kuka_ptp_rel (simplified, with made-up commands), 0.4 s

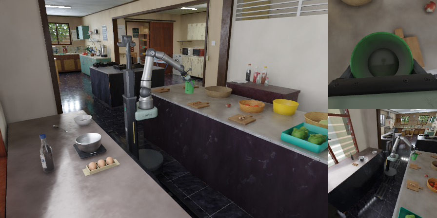R joints -40 9 -45 116 18 24 -16, 570 -8 222, 56 0 -83, -1 -100 0, 95. Torso joints 435. Base. Camera -760 -1920 712, 44 84 -32, 89 -47 0

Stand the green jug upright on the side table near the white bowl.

PTP_REL {A1 0.19, A2 0.16, A3 0.11, A4 -0.11, A5 0.27, A6 0.05, A7 -0.24}
GRIP(88.4)
SET_base({forward -0.5, left -1.7, turn_left -4.82})
